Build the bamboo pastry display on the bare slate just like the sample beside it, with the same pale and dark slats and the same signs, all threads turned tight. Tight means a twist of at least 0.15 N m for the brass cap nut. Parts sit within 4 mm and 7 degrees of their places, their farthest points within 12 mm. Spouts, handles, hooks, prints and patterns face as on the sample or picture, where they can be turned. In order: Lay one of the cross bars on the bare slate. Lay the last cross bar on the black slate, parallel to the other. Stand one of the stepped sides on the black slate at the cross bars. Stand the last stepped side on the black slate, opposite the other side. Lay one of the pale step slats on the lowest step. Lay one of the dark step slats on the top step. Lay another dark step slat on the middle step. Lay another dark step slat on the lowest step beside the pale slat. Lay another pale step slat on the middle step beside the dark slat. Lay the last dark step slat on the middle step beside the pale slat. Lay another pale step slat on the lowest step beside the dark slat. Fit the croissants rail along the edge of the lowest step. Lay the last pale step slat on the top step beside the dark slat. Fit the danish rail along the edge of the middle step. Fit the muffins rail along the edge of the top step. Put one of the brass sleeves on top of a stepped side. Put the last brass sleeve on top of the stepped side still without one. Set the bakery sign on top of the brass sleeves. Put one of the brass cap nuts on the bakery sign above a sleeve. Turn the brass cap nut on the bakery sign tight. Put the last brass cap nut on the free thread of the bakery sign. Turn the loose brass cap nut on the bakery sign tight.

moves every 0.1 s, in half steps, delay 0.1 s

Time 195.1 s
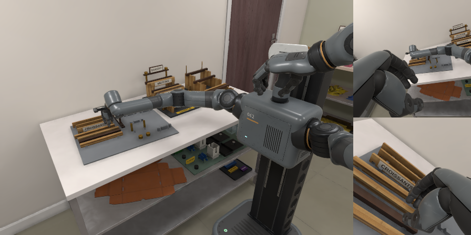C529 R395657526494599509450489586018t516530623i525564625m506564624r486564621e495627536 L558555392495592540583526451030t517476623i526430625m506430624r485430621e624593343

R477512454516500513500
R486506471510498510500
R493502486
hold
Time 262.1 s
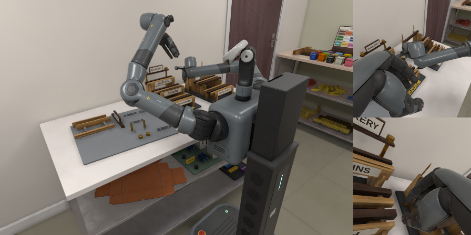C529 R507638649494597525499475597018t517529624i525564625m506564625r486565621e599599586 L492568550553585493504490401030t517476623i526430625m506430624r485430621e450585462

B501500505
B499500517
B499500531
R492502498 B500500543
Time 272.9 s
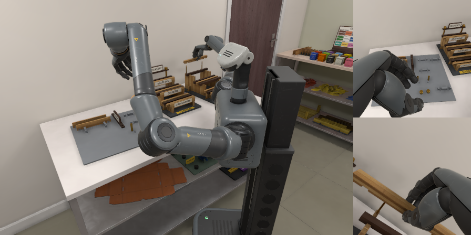C529 R532615697470592524439462570012t517533624i525561625m506561624r486561620e579598584 L452567474543585531571490430030t517476623i526430625m506430624r485430621e481585381

R528578524
R519578516
R511564508
R504546503
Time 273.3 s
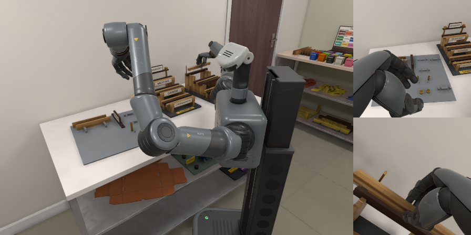C529 R539631703470592525439461569012t517533624i525561625m506561624r486561620e571601587 L452567474543585531571490430030t517476623i526430625m506430624r485430621e481585381

R502524500
hold
R500498498
hold
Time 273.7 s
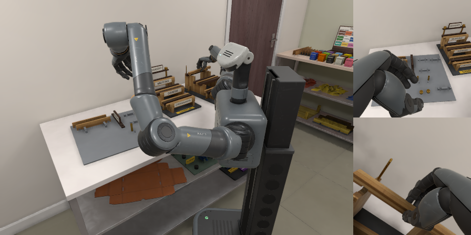C529 R539637703470592526439461569012t517533624i525561625m506561624r486561620e571603588 L452567474543585531571490430030t517476623i526430625m506430624r485430621e481585381

hold
hold
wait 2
R502498498
hold
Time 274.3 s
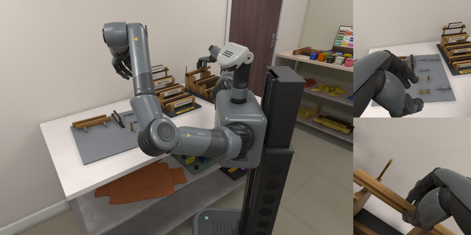C529 R539637703470592525439461569012t517533624i525561625m506561624r486561620e572603588 L452567474543585531571490430030t517476623i526430625m506430624r485430621e481585381

hold
hold
R503500505502498502500e478510506 Le500498500
R505508503499498504500e457516510 Le498498500
R498524498495496503500
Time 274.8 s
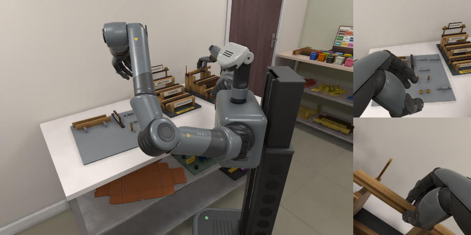C529 R540637704470592526439460568012t517533624i525561625m506561624r486561620e570604588 L452567474543585531571490430030t517476623i526430625m506430624r485430621e481585381

R497530495496498501500e476512505 Le498500500
R500524498e487510502 Le498500500
R500510498
hold
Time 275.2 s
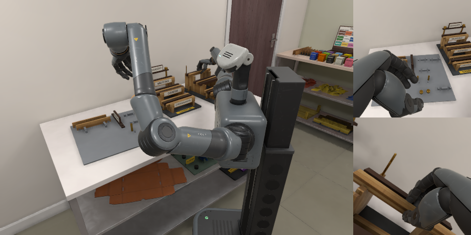C529 R539642703468592523439461568012t518533624i525561625m506561624r486561620e565607589 L452567474543585531571490430030t517476623i526430625m506430624r485430621e481585381

Rr500499500
hold
Rt501513495i499492497m500497499
Rt500503499i500498499m500499499r500499500
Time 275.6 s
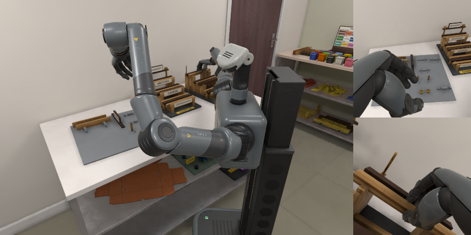C529 R539642703468592523438461568011t517533624i525561625m506561624r486561621e565607589 L452567474543585531571490430030t517476623i526430625m506430624r485430621e481585381

Rt500499500i500501500m500501500r500500499
Rt500499500i500501500m500501500r500501500
Rt500498500i500501500m500502500r500502500
Rt500498500i500501500r500502500
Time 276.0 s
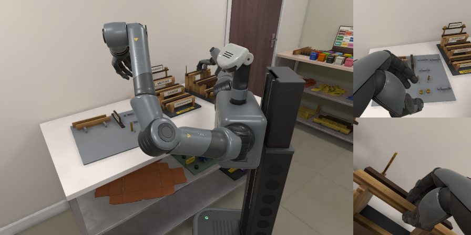C529 R539642703468592523438461568015t518532624i525564625m506563624r486562620e565607589 L452567474543585531571490430030t517476623i526430625m506430624r485430621e481585381

R500498500
R502488498e515502499
R503478496r500499500e527504495
R505476495m500499500e529504496
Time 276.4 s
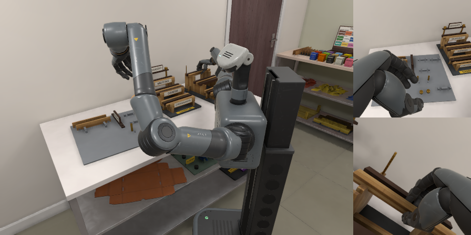C529 R539642703468592523438461569018t517530624i525565625m506564624r486564620e566607589 L452567474543585531571490430030t517476623i526430625m506430624r485430621e481585381

R503480495t500499500e521504498
R500488498r500501500e509504498 Le500500500
hold
Rm500501500
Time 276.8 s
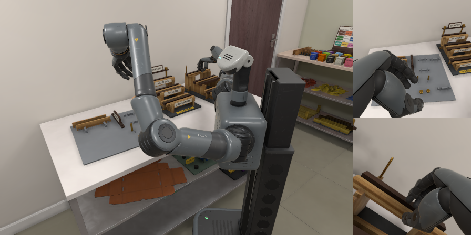C529 R541638702468592523439461569018t517529624i525565625m506564624r486563620e571608588 L452567474543585531571490430030t517476623i526430625m506430624r485430621e481586382

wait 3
Rt499500500
hold
hold
R492484490498504498500
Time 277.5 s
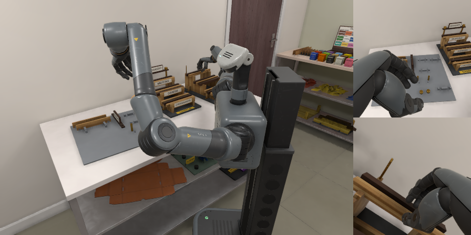C529 R540638702468592523438461569019t517529624i525565625m506564624r486564621e570608588 L452567474543585531571490430030t517476623i526430625m506430624r485430621e481585382

R484470480495508495500
R475466464491516492500
R463472452488522489500
R455478442484526489500
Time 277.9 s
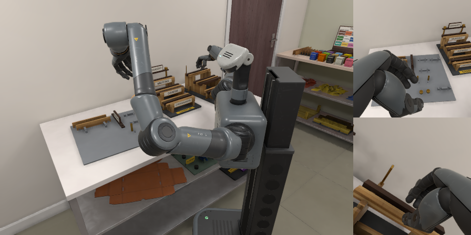C529 R537634698473594521442467574019t516529624i525565625m506564624r486564621e581608584 L452567474543585531571490430030t517476623i526430625m506430624r485430621e481585382

R443482429476532487500
R433486417470540486500
R431492410468544487500
R433494411467542489500
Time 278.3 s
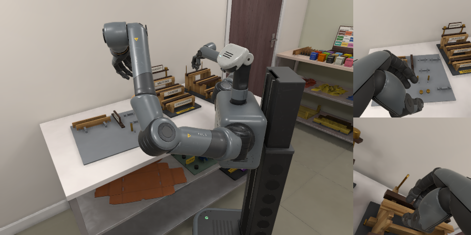C529 R527630683488599510460486590019t516529624i525565625m506564624r486564621e589600580 L452567474543585531571490430030t517476623i526430625m506430624r485430621e481585382

R442496423469538492500
R452496437473532494500
R466498454480522498500
R478498469486514499500
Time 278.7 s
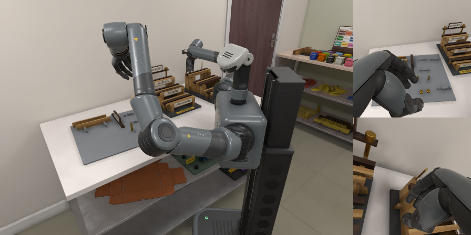C529 R516629666496600492487508599019t516529624i525565625m506564624r486564621e584595581 L452567474543585531571490430030t517476623i526430625m506430624r485430621e481585382

R489498485492508500500
hold
R500500500
hold
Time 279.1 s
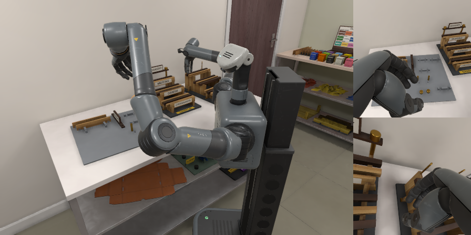C529 R512628662495599486494514599019t516529624i525565625m506564624r486564621e582594582 L452567474543585531571490430030t517476623i526430625m506430624r485430621e481585382

hold
B502500506
B505500517
B508500532
R493500496 B511500545
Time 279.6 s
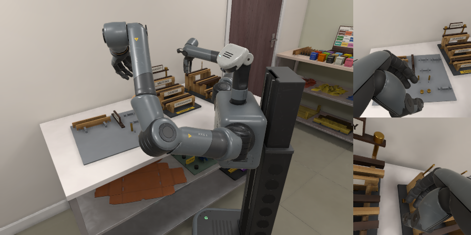C529 R509629661495599485492514599019t516529624i525565625m506564624r486564621e579595582 L452567472542585532572490431030t517476623i526430625m506430624r485430621e482585380

B514501555
L497500493 B517501562
R498498498 B519501569
B520501573
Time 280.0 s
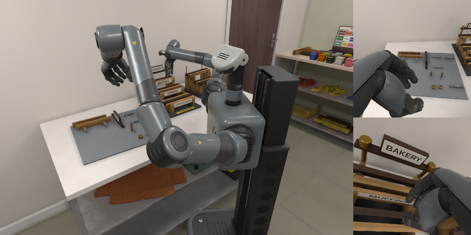C529 R472629649497599485477514596019t516529624i525565625m506564624r486564621e555594582 L445567454537585538582490443030t517476623i526430625m506430624r485430621e490585368

R498500498 B520502578
R498500498e497508504 B521502580
B521502578
B520502572
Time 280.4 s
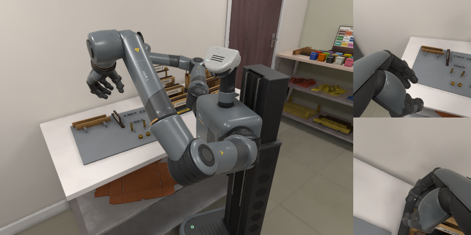C529 R423629622501599484456514589019t516529624i525565625m506564624r486564621e519595576 L442567426527585545592490463030t517476623i526430625m506430624r485430621e505585352

B518502567
R504498503 B516501561
B514501552
L502500502 B511501541
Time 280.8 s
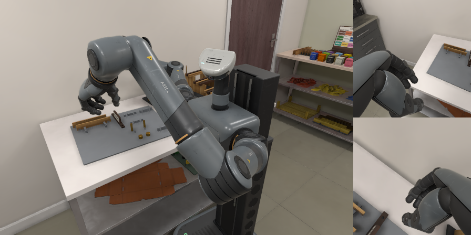C529 R386629588505599485439514578019t516529624i525565625m506564624r486564621e488595563 L444567400517585550598490483030t517476623i526430625m506430624r485430621e521585341

R504500503 B508501530
R503500505 B505501517
R505500507500500500500 L501498504
hold
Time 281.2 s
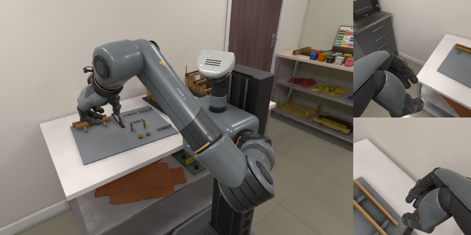C529 R371628570506599486431514571019t516529624i525565625m506564624r486564621e475595555 L447568388512585552599490493030t517476623i526430625m506430624r485430621e529585337

hold
hold
hold
R491516496498504498500 B500500500
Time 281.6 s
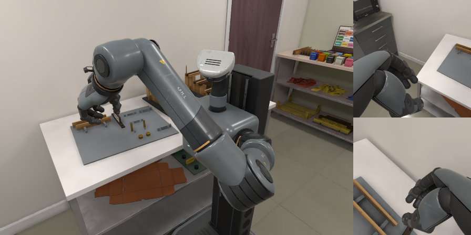C529 R372629571506599486432514571019t516529624i525565625m506564624r486564621e476595555 L447567389512585551599490492030t517476623i526430625m506430624r485430621e529585337

R481536494495508495500
R467560489491512492500
R456580485489516492500
R454590484489518492500
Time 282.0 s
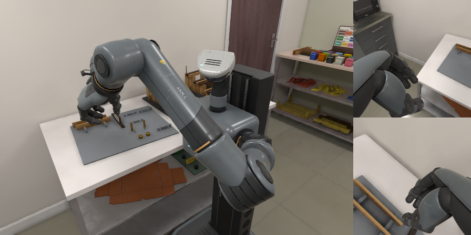C529 R368636570509598482436519574019t516529624i525565625m506564624r486564621e471595554 L447567389512585552599490492030t517476623i526430625m506430624r485430621e529585337

R456590485489518492500
R464580488489516492500
R471568490493512494500
R483548494496508497500
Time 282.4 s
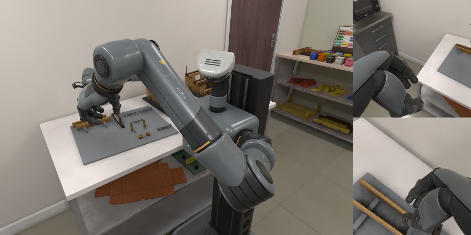C529 R359654566513595473448530580019t516529624i525565625m506564624r486564621e457594547 L447567389512585552599490493030t517476623i526430625m506430624r485430621e529585337

R491532496498504500500
R498516500
hold
hold
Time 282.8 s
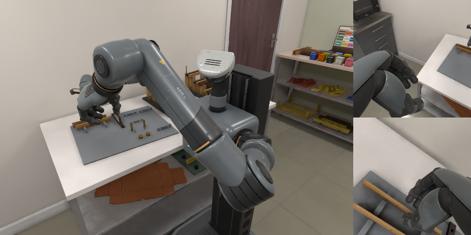C529 R356662565513595470451532581019t516529624i525565625m506564624r486564621e452595544 L447567389512585552599490493030t517476623i526430625m506430624r485430621e529585337

hold
R498508500
R496518499498502500500
R496524499
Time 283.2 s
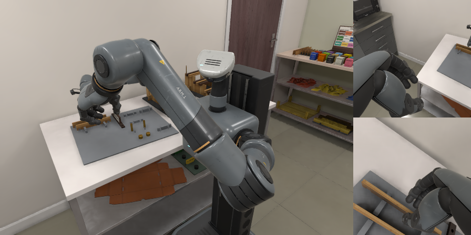C529 R356663565512595471451532581019t516529624i525565625m506564624r486564621e452595544 L447567389512585552599490492030t517476623i526430625m506430624r485430621e529585337

R498524500
R500522500
R502518500
R502510500
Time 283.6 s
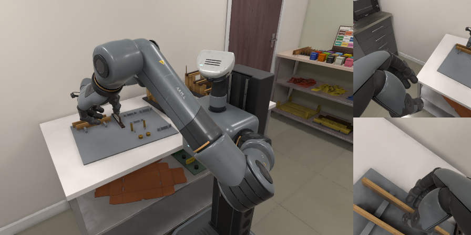C529 R356668565512594470452533582019t516529624i525565625m506564624r486564621e450595543 L447567389512585552599490492030t517476623i526430625m506430624r485430621e529585337

hold
hold
Rt500503500i500496500m500498500r500498500
Rt500505500i499494500m500496500r500496500
R500500500t500505500i499494500m500496500
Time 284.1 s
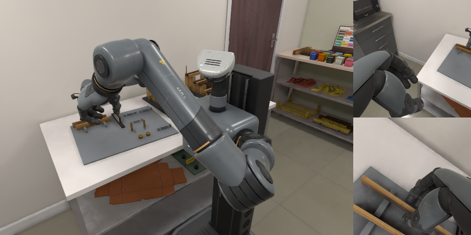C529 R356669565512594470452532582018t516530624i525564625m506564624r486564621e450595543 L447567389512585552599490492030t517476623i526430625m506430624r485430621e529585337

Rt500505500i499494499m500496500r500496500
Rt500505500i499494499m500496500r500496500
Rt500501500i500497500m500496500r500496500
Rt500499500i500499500m500496500r500496500
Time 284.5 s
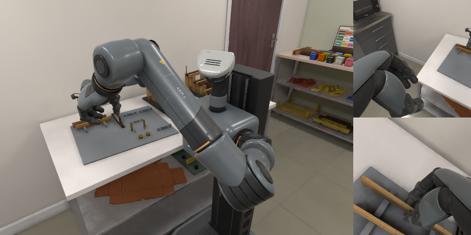C529 R356669565512594470452532582007t516535624i524558625m506559624r486559621e450595543 L447567389512585552599490492030t517476623i526430625m506430624r485430621e529585337

Rt501502499i500498499m500501500r500495500
Rt502513496i499493497m500499499r500495500
Rt503523492i499489496m500496498r500498499
Rt503528489i499485494m500493497r500496498
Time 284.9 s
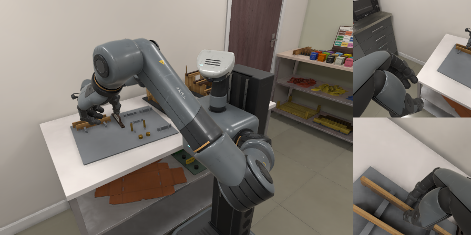C529 R356669566512594470452532582006t517534624i524556625m506558624r487555621e450595543 L447567389512585552599490492030t517476623i526430625m506430624r485430621e529585337

Rr500495498
R500500498r500495498
hold
hold
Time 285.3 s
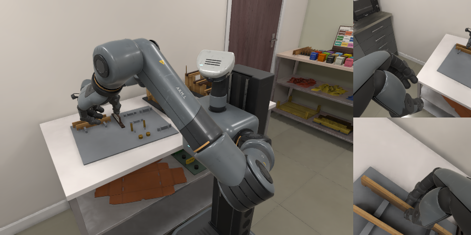C529 R356669566512595470452532582003t516537623i524556625m506557624r487556621e450595543 L447567389512585552599490492030t517476623i526430625m506430624r485430621e529585337

R500482498
R502462498500496500500
R509442498500474500500
R517430495502450500500
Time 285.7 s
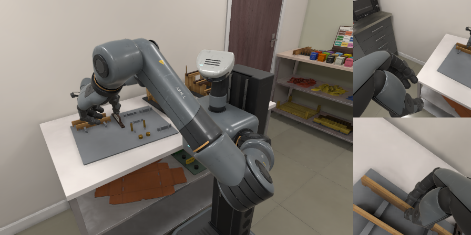C529 R356666565513595470451532581003t516538623i524557625m506557624r487556621e451595544 L446567389512585552599490492030t517476623i526430625m506430624r485430621e529585337

R523430497504436501500
R525438497502428500500t503523490i499483493
R524446495502428500500e529508518
R522452494502434502500e523508515
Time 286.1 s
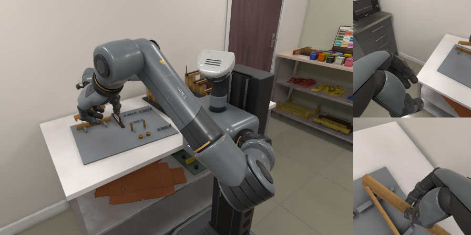C529 R360651564523595479420531552002t516538623i524557625m506557624r487556621e459594548 L447567389512585552599490492030t517476623i526430625m506430624r485430621e529585337

R517462495500448502500
R515474499500464500500
R506486499500482500500
hold
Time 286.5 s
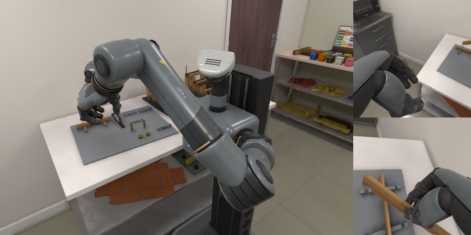C529 R364643564528596490406529517002t517538623i524557625m506557624r487556621e462595550 L447567389512585552599490492030t517476623i526430625m506430624r485430621e529585337

hold
hold
hold
R500490498e500492500 L500490500e500492500
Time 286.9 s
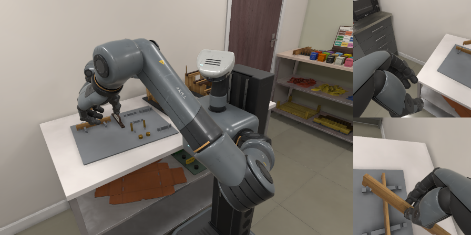C529 R364643564528595490406529515002t517538623i524557625m506557624r487556621e462595550 L447567389512585552599490492030t517476623i526430625m506430624r485430621e529585337

R500474500e500476500 L500474500e500476500
R500460500e500460500 L502458500e500460502
R502448500e498456500 L502448500e497452504
R502446500e498456500 L502446500e497452504
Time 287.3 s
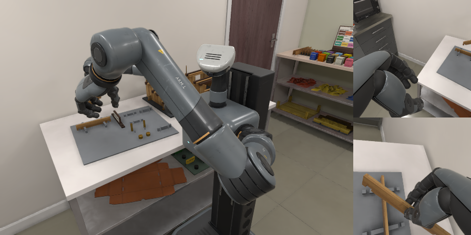C529 R364636564528595490406529515002t517538623i524557625m506557624r487556621e462590550 L447561389512585552599490492030t517476623i526430625m506430624r485430621e529580337

R500452500e500456500 L500452500e500456502
R500460498e500458500 L500460500e500460500
R500466498e500462500 L500470500e503464496
R500480500t503522491m500493497r500494497e500468500 L500482498e505474495
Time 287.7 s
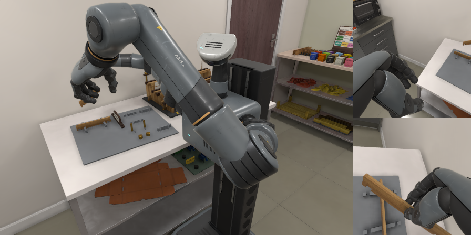C529 R364626564528595490406529515002t517538623i524557625m506557624r487556621e462581550 L447551389512585552599490492030t517476623i526430625m506430624r485430621e528570338

hold
hold
Rt502522491r500496498
hold
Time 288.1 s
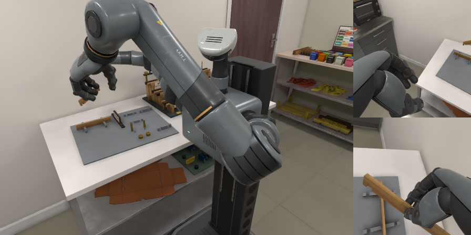C529 R364625564528595490406529515002t517538623i524557625m506557624r487555620e462577550 L447550389512585552599490492030t517476623i526430625m506430624r485430621e529567337

hold
L502498500 B498500500
B494500499
B487500498
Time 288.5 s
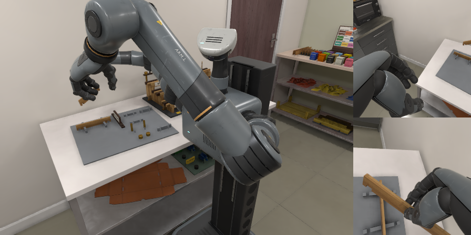C529 R365625564528595490406529515002t517538623i524557625m506557624r487555620e462577550 L447550389512585552599490492030t517476623i526430625m506430624r485430621e529567337

B480500497
B473500497
B467500496
B462500495
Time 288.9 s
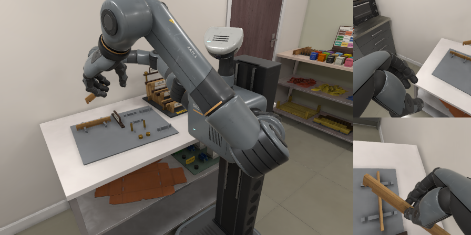C529 R373625571528595490406530516002t517538623i524557625m506557624r487555620e470577556 L454550396513585552599490491030t517476623i526430625m506430624r485430621e535567342

B457500494
B451500494
B445500493
B442500492
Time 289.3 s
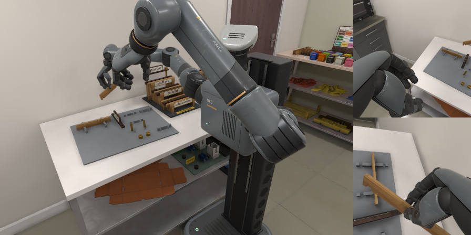C529 R391625585528595490406530518002t517538623i524557625m506557624r487555620e486577567 L469550408514585551599490490030t517476623i526430625m506430624r485430621e548567353

B438501491
B434501491
B431501492
B429500493
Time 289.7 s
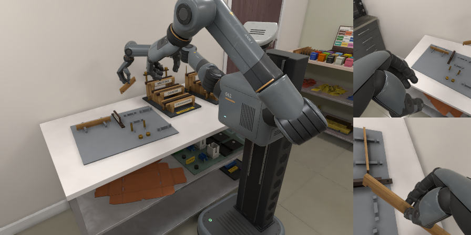C529 R417625605528595489407529520002t517538623i524557625m506557624r487555620e511577584 L490550426515585551599490487030t517476623i526430625m506430624r485430621e567567368

B428500492
B427501490
B426501489
B427501490
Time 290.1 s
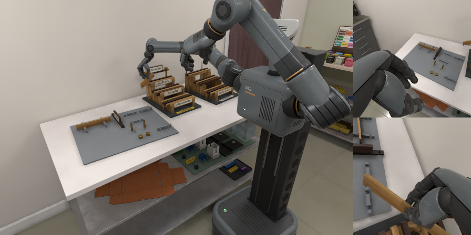C529 R447625626527595488407529523002t517538623i524557625m506557624r487555620e540577602 L515550445516585550598490484030t517476623i526430625m506430624r485430621e591567385

B428501492
Rt501521491i499482492m500493496 B429501491
B430500492
B434500493
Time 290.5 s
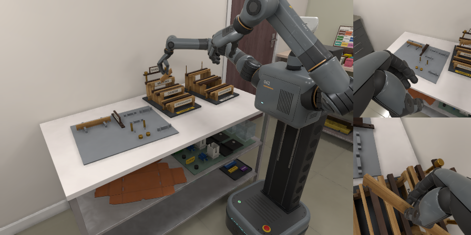C529 R478625646527595487408529525002t516538623i524557625m506556624r487555620e570577620 L541549464518585550598490482030t517476623i526430625m506430624r485430621e614567401

B436500492
B440501491
B444501492
B449500494
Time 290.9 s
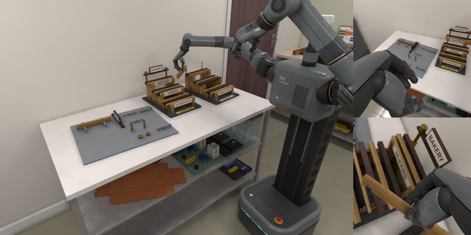C529 R505625663526595487408529528002t516538623i524557625m506556624r487555620e597577635 L564549479519585549597490479030t517476623i526430625m506430624r485430621e636567415

B453500496
B459500495
B465500494
B472500496
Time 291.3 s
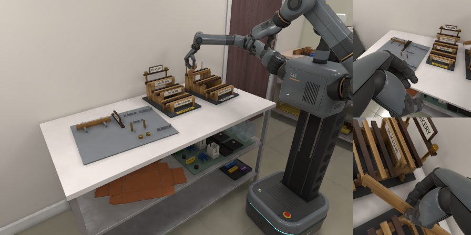C529 R524625675526596486409529529002t516538623i524557625m506556624r487555620e617577646 L580549490520585549597490478030t517476623i526430625m506430624r485430621e652567425

B478500497
B484500497
B491500498
hold
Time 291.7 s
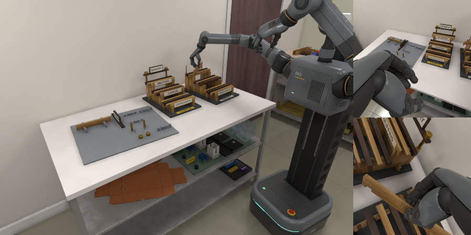C529 R533625680526595486409529530002t516538623i524557625m506556624r487555620e627577651 L587549494520585549597490477030t517476623i526430625m506430624r485430621e660567430

hold
hold
hold
hold
